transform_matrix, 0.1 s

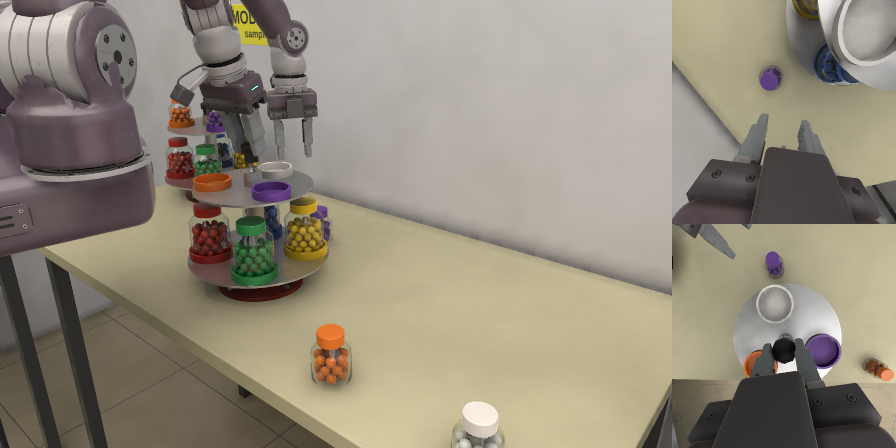R 355 38 259, 27 12 -95, 39 -92 -1, 31. L 515 166 194, 1 0 -100, -93 37 -1, 44. Base. Camera -46 -817 493, 52 77 -38, 83 -56 -2
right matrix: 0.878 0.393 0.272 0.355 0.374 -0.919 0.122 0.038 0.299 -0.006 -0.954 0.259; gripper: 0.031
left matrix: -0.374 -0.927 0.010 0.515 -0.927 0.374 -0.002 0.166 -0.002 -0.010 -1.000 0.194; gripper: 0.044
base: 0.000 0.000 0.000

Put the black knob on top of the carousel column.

right matrix: 0.877 0.394 0.274 0.354 0.374 -0.919 0.125 0.037 0.301 -0.007 -0.953 0.248; gripper: 0.000
